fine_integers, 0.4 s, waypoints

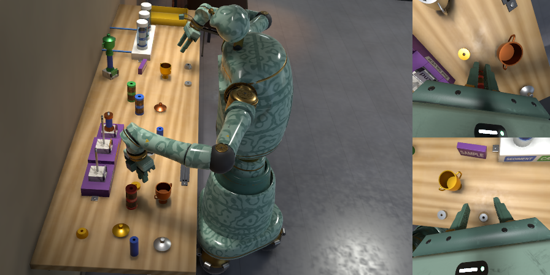R 340 -497 117, 49 13 -86, 26 -97 0, 54. L 437 432 96, -13 -12 -98, -69 72 0, 13. Base. Camera 314 1604 1259, -6 -77 -63, -100 0 9
34006,-49668,11698,-29402,-3855,-7944,5441,43681,43208,9640,11154,-27603,935,1272,0,0,0

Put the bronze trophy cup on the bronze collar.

33996,-49685,11693,-29406,-3853,-7945,5441,36445,45292,9546,5307,-30877,-125,1272,-7,-2,0
